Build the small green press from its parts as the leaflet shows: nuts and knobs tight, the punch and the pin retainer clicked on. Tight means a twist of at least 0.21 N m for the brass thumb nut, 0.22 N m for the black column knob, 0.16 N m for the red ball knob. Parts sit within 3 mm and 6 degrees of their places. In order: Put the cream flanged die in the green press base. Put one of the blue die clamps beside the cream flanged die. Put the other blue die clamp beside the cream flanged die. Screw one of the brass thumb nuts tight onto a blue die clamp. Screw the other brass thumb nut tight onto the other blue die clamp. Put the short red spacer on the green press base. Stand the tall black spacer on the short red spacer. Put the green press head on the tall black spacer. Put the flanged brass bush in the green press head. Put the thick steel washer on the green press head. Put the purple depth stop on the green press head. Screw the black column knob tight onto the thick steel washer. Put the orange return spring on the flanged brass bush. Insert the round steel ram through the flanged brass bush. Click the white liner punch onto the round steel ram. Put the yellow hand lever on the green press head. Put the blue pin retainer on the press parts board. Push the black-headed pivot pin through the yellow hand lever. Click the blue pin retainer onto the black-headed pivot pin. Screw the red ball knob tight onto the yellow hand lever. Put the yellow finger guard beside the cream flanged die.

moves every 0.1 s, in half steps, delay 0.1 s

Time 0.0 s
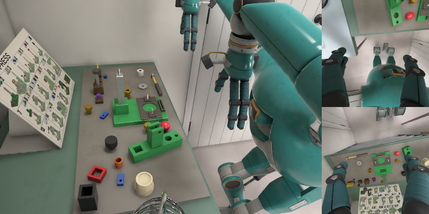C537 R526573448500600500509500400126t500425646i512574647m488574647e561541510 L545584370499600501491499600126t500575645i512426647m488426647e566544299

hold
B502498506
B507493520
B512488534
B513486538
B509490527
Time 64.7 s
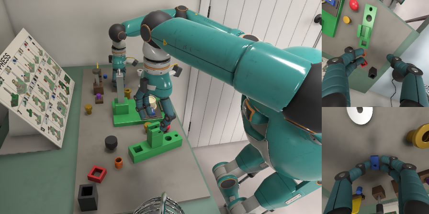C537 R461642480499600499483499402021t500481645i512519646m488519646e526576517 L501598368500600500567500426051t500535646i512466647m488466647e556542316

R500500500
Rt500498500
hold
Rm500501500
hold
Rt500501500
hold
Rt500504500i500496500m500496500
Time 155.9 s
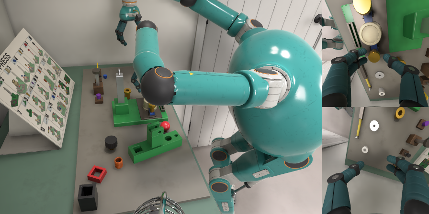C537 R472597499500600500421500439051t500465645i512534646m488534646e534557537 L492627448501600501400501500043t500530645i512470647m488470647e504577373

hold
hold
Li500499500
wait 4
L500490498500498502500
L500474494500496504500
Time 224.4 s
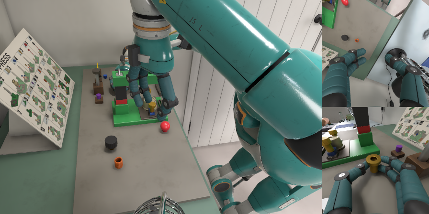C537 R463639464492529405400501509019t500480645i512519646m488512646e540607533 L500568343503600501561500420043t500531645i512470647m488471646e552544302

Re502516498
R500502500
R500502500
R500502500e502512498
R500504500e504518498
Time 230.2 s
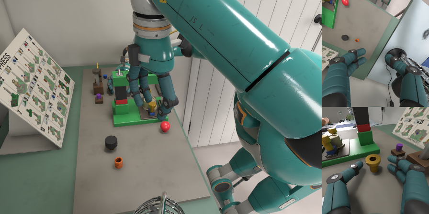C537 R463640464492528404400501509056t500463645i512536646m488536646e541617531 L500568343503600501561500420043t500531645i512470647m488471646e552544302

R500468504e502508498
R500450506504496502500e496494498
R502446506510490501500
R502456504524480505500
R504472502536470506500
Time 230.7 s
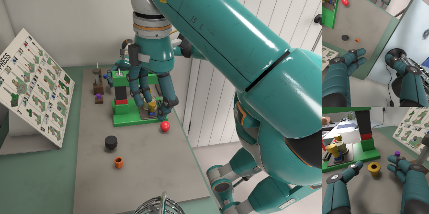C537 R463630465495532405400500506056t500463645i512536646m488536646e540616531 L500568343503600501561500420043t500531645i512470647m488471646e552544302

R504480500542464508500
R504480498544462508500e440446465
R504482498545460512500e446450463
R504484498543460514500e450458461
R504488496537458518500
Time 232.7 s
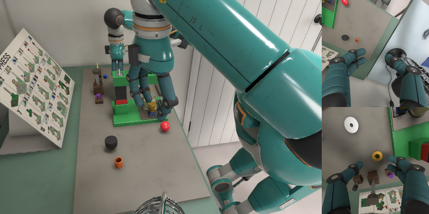C537 R464623464502600498504498400056t500463645i512536646m488536646e516585512 L500568343503600501561500420043t500531645i512470647m488471646e552544302

hold
hold
hold
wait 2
R500496500500492502500t500499500i500501500m500501500
R500492498500480502500
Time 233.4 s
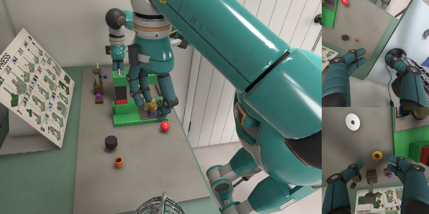C537 R464623463501600499509499400056t500463645i512536646m488536646e516585513 L500568343503600501561500420043t500531645i512470647m488471646e552544302

R502488496500464500500
R502486496502454500500e500484498
R502484496502450500500e502472500
R502484496500452500500
R500500498500464500500
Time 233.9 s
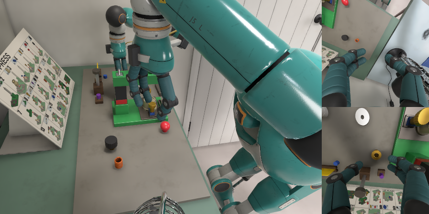C537 R464620462500600500541500409057t500462645i512536646m488536646e516582512 L500568343503600501561500420043t500531645i512470647m488471646e552544302

R500516498500478500500
R500522500
R500518500
hold
hold
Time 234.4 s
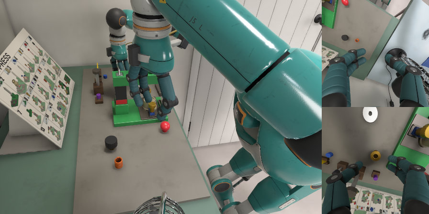C537 R464623462500600500557500418057t500462645i512536646m488536646e516583512 L500568343503600501561500420043t500531645i512470647m488471646e552544302

R500500500
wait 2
R500512500t500501500i500499500m500499500
R500526500498498500500t500506500i500496500m500496500
R500538502t500503500i500497500m500497500
R500542502t500504500i500497500m500496500
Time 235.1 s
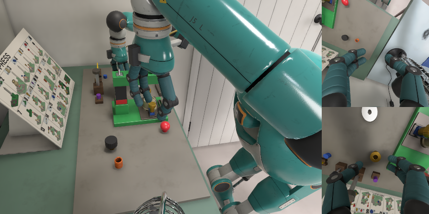C537 R464626462500600500557500418055t500463645i512536646m488536646e516584513 L500568343503600501561500420043t500531645i512470647m488471646e552544302

R500538500t500511498i500491499m500491499
R500532500t500503500i500498500m500498500
R500522500t500499500
R500514500t500495501
Rm500502500
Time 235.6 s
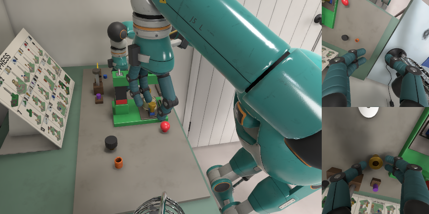C537 R464635462500600499558499418043t500470645i512530646m488530646e517588514 L500568343503600501561500420043t500531645i512470647m488471646e552544302

hold
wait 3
Rt500505500i500496500m500495500
hold
Rt500505500i500496500
Rt500505500i500496500m500495500
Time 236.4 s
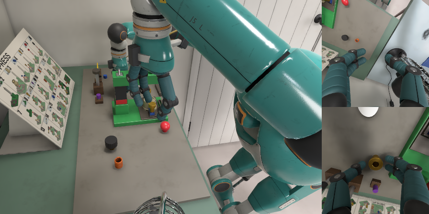C537 R464635462500600499558499418042t500470646i512529646m488529646e517588514 L500568343503600501561500420043t500531645i512470647m488471646e552544302

Rt500505500i500496500m500495500
Rt500505500i500496500
Rt500505500i500496500m500496500
Rt500505500i500496500m500496500
Rt500500499i500496500m500496500
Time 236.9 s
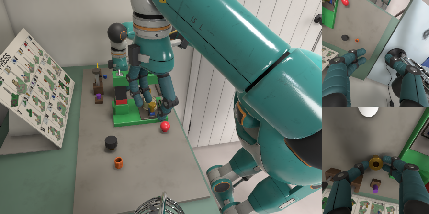C537 R464635462500600499558499418030t500477646i512524646m488523646e517588514 L500568343503600501561500420043t500531645i512470647m488471646e552544302

Rt500499500i500496501m500501500
Rt500501500i500501501m500499500
Rt500509498i500497499m500495499
Rt500516495i500493497m500490497
Rt500514495i500491497
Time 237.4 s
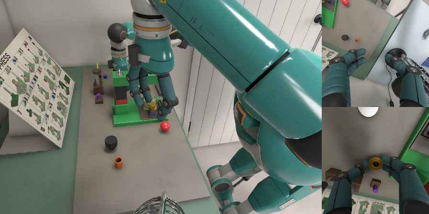C537 R464635462500600499558499418027t500477646i512521647m488522647e517588514 L500568343503600501561500420043t500531645i512470647m488471646e552544302

Ri500491497m500489497
Rt500512496
hold
hold
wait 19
R502482500
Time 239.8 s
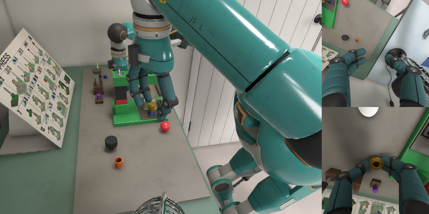C537 R464635462500600499558499418025t500480645i512521646m488522647e517588514 L500568343503600501561500420043t500531645i512470647m488471646e552544302

R500462500
R500434500
R500410498
R500394500t500513495i500489496m500488496e495446484 Le500500500
R504386502502502500500t500515495i500488496m500486496e499426482
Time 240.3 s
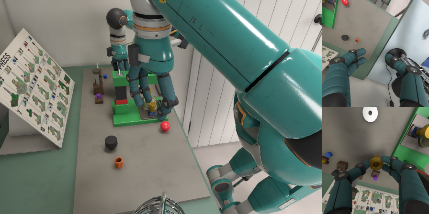C537 R464620462500600499558499418025t500480645i512521646m488522647e516584513 L500568343503600501561500420043t500531645i512470647m488471646e552544302

R519386509502508500500t500516494i500486495m500485495e514420493
R537392514500514500500e524428505
R555402519500522500500e539432518
R569412510500526498500t500517494i500487496e541444520
R571426478500526498500e528448502
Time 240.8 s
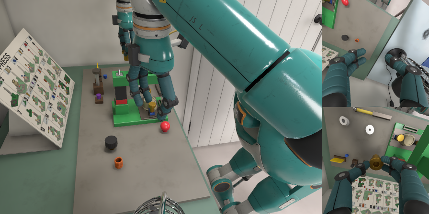C537 R473591465499600500547500412024t500480645i512520646m488521647e521564513 L500568343503600501561500420043t500531645i512470647m488471646e552544302

R567436442500524500500e511448481
R560446419500520500500e496450464
R553454407500516498500e485456453
R551464403500516498500e481462445
R547480407500516500500e481470447
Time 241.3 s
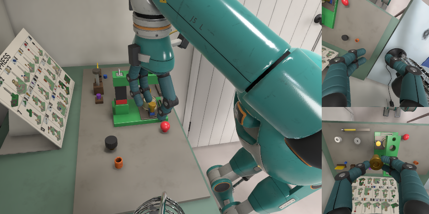C537 R490576448500600500529500404024t500480645i512520646m488521647e524551508 L500568343503600501561500420043t500531645i512470647m488471646e552544302

R534522434500510500500e486492473
R518560467498506498500
R505568490
R500552498
R500532500
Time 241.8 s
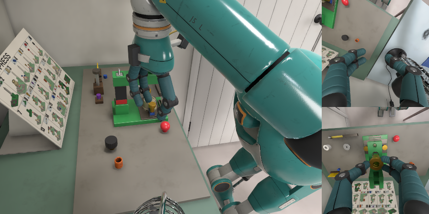C537 R497586436501600500522500402024t500480645i512520646m488521647e520550502 L500568343503600501561500420043t500531645i512470647m488471646e552544302

R500518500
hold
hold
hold
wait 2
R500500502500500502500
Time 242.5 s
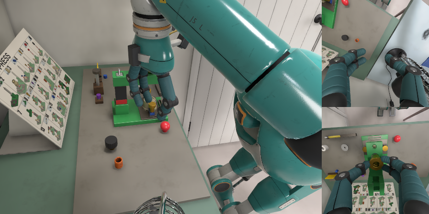C537 R497589436501600499522499402024t500480645i512520646m488521647e520552503 L500568343503600501561500420043t500531645i512470647m488471646e552544302

R498502504500500504500
R498502504500500504500
R500504502
R500504500
R500506500
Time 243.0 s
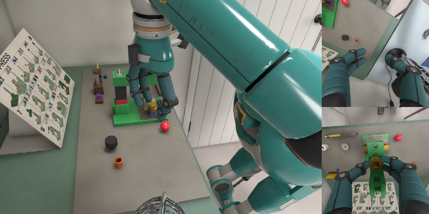C537 R496590436498600500522500402024t500480645i512520646m488521647e520553504 L500568343503600501561500420043t500531645i512470647m488471646e552544302

R500506500
R500506500
R500504500
R500504500
R500506500
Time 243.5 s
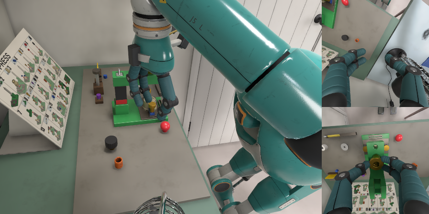C537 R496591436498600500522500402024t500480645i512520646m488521647e520553504 L500568343503600501561500420043t500531645i512470647m488471646e552544302

R500510500
R500510500
R500510500
R500510500
R500510500
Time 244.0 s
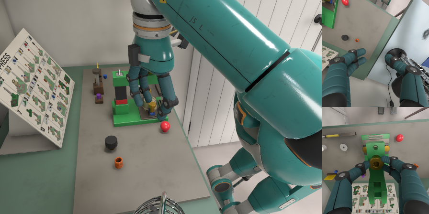C537 R496594436498600500522500402024t500480645i512520646m488521647e520554505 L500568343503600501561500420043t500531645i512470647m488471646e552544302

R500510500
R498510500
R498510500
R500508500
R498506500
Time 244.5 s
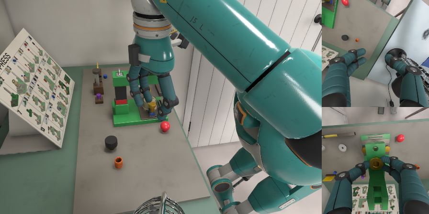C537 R496597436498600500522500402024t500480645i512520646m488521647e520555505 L500568343502600501561500420043t500531645i512470647m488471646e552544302

R498504500
R498504500
hold
hold
R498500500
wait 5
Rt500508497i500493498m500493498
Rt500499500i500499500m500499500
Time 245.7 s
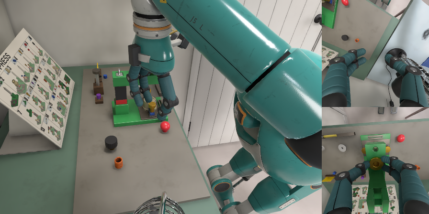C537 R496597436498600500522500402024t500480645i512520646m488521646e520556506 L500568343502600501561500420043t500531645i512470647m488471646e552544302

Rt500498500i500502500m500502500
Rt500498500i500503500m500503500
Rt500497500i500504500m500504500
Rt500492500i500508500m500508500
Rt500485500i500518500m500518500
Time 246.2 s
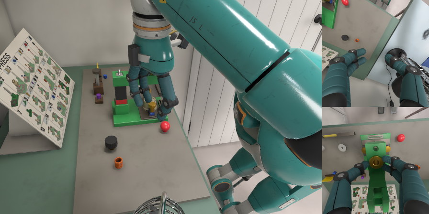C537 R496597436498600500522500402031t500476646i512524646m488524646e520556506 L500568343503600501561500420043t500531645i512470647m488471646e552544302

Ri500516500m500520500
Rt500491500i500509500m500511500
Ri500502500m500502500
Rm500497500
hold
hold
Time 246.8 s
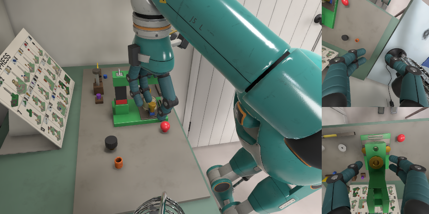C537 R496597436498600500522500402061t500461646i512539647m488539647e520556506 L500568343503600501561500420043t500531645i512470647m488471646e552544302

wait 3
R500492500
R500478500
R500464504
R499452510
R499448514
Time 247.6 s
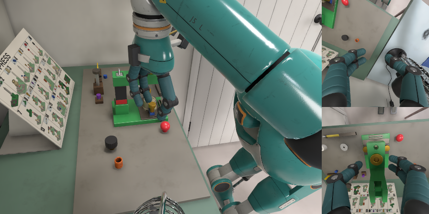C537 R496592437498600500522500402060t500461646i512538647m488539647e520554505 L500568343503600501561500420043t500531645i512470647m488471646e552544302

R499458512500498500500
R498472508
R498482506
R500490504
R500496502
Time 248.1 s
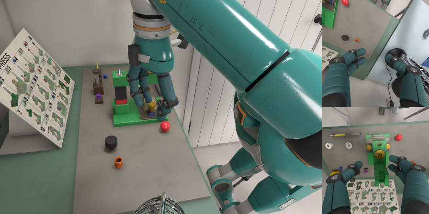C537 R496583439498600499523500403060t500461646i512538647m488539647e521552505 L500568343503600501561500420043t500531645i512470647m488471646e552544302

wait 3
Rt500494501i500505501m500505501
Rt500483503i500516503m500516503
Rt500473502i500524502m500524502
Rt500470499i500530499m500530499
Rt500480497
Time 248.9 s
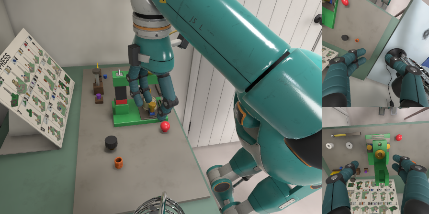C537 R496583440498600500523500403089t500446649i512552649m488552649e521552505 L500568343503600501561500420043t500531645i512470647m488471646e552544302

Rt500489497
hold
hold
R497506516t500504499i500497499m500497499
R494514538500498500500t500512500i500489499m500489499
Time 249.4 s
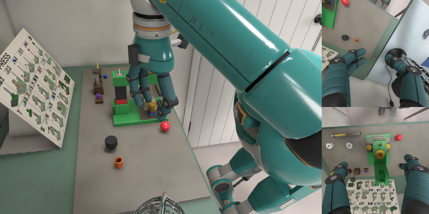C537 R496583440498600500523500403126t500425646i512573647m488573647e521552505 L500568343503600501561500420043t500531645i512470647m488471646e552544302

R490526569t500512500
R487534591500496500500t500511500i500489500m500489500e544526566
R484540605500496498500t500507500i500488500m500488500e554528569
R484544611500494498500t500506500i500488500m500488500
R482550611500494498500t500505500i500488500m500489500
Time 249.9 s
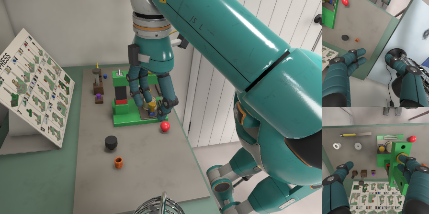C537 R493590458499600499525499403101t500440646i512558647m488558647e530558518 L500568343502600501561500420043t500531645i512470647m488471646e552544302

R481560601502494500500t500506500i500488498m500488498
R482584569502492500500t500507500i500488493m500488494
R482606535502490498500t500508500i500487488m500488489
R487612513502492498500t500509498i500495493m500495493
R494606504500496500500t500509495i500496493m500496493
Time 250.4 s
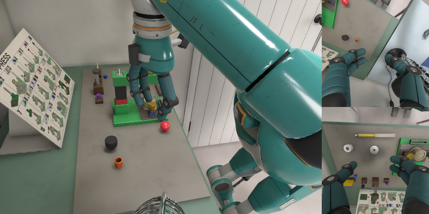C537 R488610480500600499532499405072t500449646i512538640m488539641e541566530 L500568343502600501561500420043t500531645i512470647m488471646e552544302

R498582500t500509492i500498496m500497495
R500558500t500508491
R500536500t500505493i500499498
R500520500t500503494
R500508500t500503496
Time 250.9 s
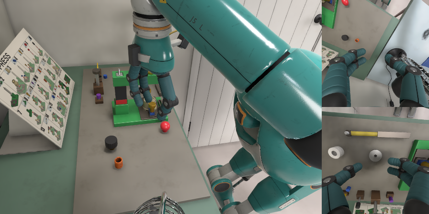C537 R487630480501600499534499406053t500463636i512533633m488533633e541569531 L500568343503600501561500420043t500531645i512470647m488471646e552544302

Rt500501502i500498499m500498499
Rt500499502i500501500m500500499
R500500500t500501500i500499500
Rt500501496i500501500m500501500
Rt500501497
hold
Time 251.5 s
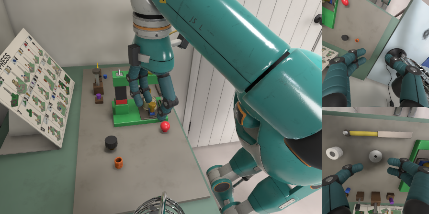C537 R487631480500600499534499406050t500466632i512533632m488533632e541570531 L500568343503600501561500420043t500531645i512470647m488471646e552544302

hold
R500514500
R500530500500498500500
R502542500
R502548500
R500544500e496500498
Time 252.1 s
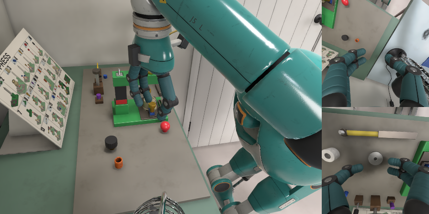C537 R487636480500600499534499406051t500465632i512533632m488533632e541570531 L500568343503600501561500420043t500531645i512470647m488471646e552544302

R500536500
R500524498500500502500
R502518500
hold
hold
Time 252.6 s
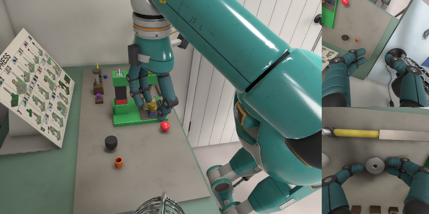C537 R487645480500600500534500406051t500465632i512533632m488533632e540571531 L500568343503600501561500420043t500531645i512470647m488471646e552544302

hold
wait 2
R498500500
R498502500
R498504500
hold
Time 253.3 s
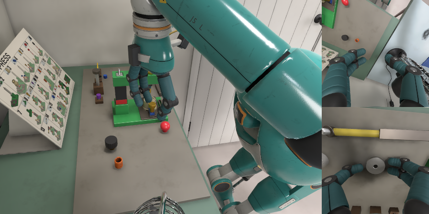C537 R487646480500600500534500406051t500465632i512533632m488533632e540571531 L500568343503600501561500420043t500531645i512470647m488471646e552544302

R500504500
hold
R500500500
Ri500500501
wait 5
Ri500500499m500499499
Rt500505498i500495498m500495498
hold
Rm500496499
Ri500495499m500495500
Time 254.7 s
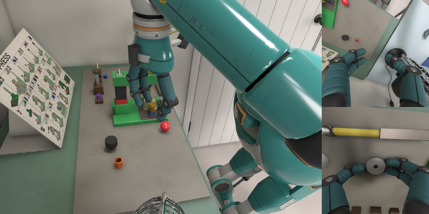C537 R486646480500600500534500406043t500469630i512529631m488529630e540571531 L500568343503600501561500420043t500531645i512470647m488471646e552544302

Rt500505500i500495500m500495500
Rt500507500i500495500m500495500
Rt500505500i500495500m500495500
Rt500498500i500498500m500501500
Rt500500499i500499499m500498499
R500502500t500502498i500498499
hold
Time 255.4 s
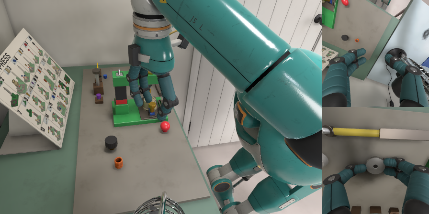C537 R486646480500600500534500406035t500472630i512524631m488525631e540571531 L500568343503600501561500420043t500531645i512470647m488471646e552544302

R500502500t500503499i500497499m500497499
R500504500
hold
R500502500
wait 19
R500500500
R500496500
R500482500
R498464500t500504499i500496499m500496499
R496436496t500505499m500495499
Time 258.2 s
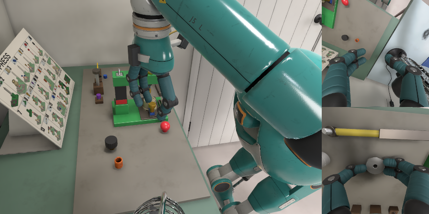C537 R487643480500600500534500406034t500473629i512523630m488524630e540571531 L500568343503600501561500420043t500531645i512470647m488471646e552544302

R489414489500502500500i500495499
R468408470t500506498i500495498
R447414451500504498500m500495498
R434424437500504498500
R430430432500504500500e426478430
